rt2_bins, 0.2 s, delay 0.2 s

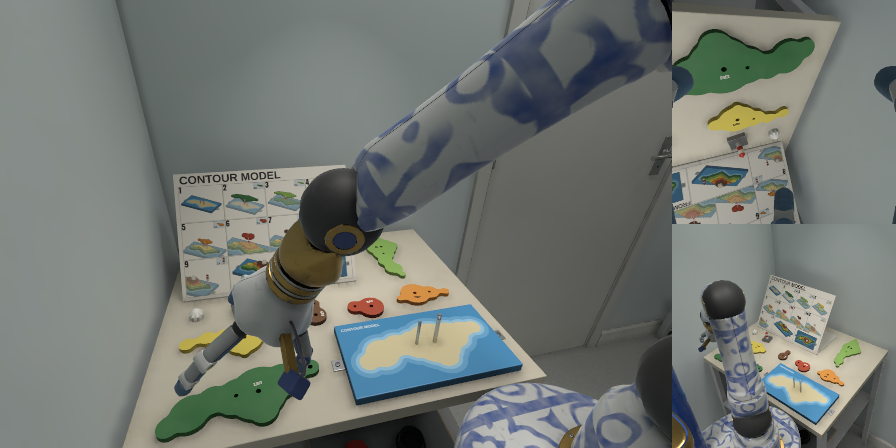R 275 421 193, 29 44 -85, 28 81 52, 135, tips 0 -76 147, 65 38 147, -65 38 147. Base. Camera -49 376 529, 86 -21 -46, -23 -97 1

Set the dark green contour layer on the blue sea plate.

0 145 127 95 100 147 127 44 128 126 129 127 128 129 129 128 129 128 128 128
